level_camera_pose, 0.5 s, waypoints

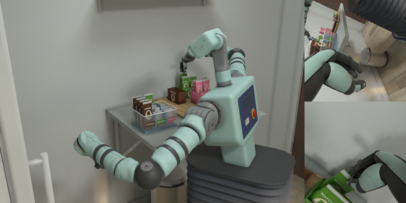R 197 522 2060, -3 100 6, -41 -7 91, 0, tips 13 33 104, 20 45 105, 6 45 105. L -210 680 1150, -20 93 30, -70 8 -71, 13, tips 12 -27 104, 21 -53 105, 5 -52 105. Base. Camera 701, -1 33 94, 100 2 0
R549630765497600506459493591000t500500500i500500500m500500500 L447670538480593530430508429013t500500500i500500500m500500500 B500500500

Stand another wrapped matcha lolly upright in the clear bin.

R549604765497600506459493591000t501512495i498494498m499495497 L447670538480593530430508429014
